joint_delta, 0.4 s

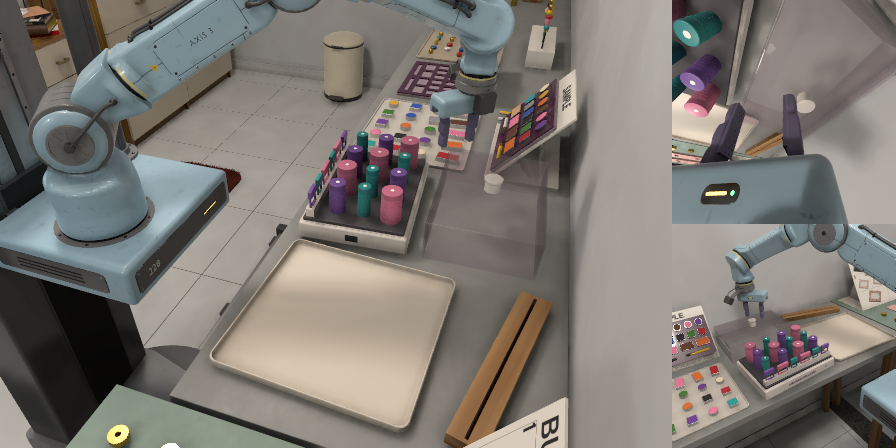R joints -33 54 -4 60 -18 78 54, 628 338 168, 0 0 -100, 73 68 0, 47. Torso joints 536. Camera 692 -574 633, -26 75 -61, 94 33 0

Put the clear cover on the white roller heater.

R547620511267438639319500
